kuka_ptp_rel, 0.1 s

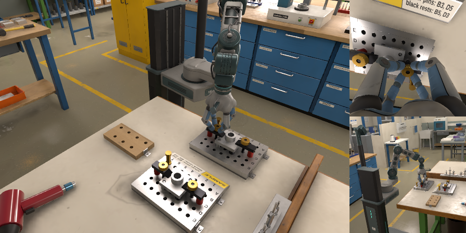R joints -6 62 12 115 0 54 149, 414 -267 94, 0 0 -100, -91 42 0, 27, tips 0 -23 156, 23 0 156, 0 23 157, -23 0 157. Torso joints 582. Base. Camera 838 -917 703, -57 56 -60, 70 72 0

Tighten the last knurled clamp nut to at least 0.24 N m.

PTP_REL {A1 0.51, A2 -0.64, A3 -0.31, A4 0.22, A5 0.03, A6 0.11, A7 -6.15}
GRIP(31.9)
SET_thumb({thumb_x 0.0, thumb_y -2.0, thumb_z -0.3})
SET_index({index_x 2.0, index_y 0.0, index_z -0.2})
SET_middle({middle_x 0.0, middle_y 2.1, middle_z -0.2})
SET_ring({ring_x -2.1, ring_y 0.0, ring_z -0.2})
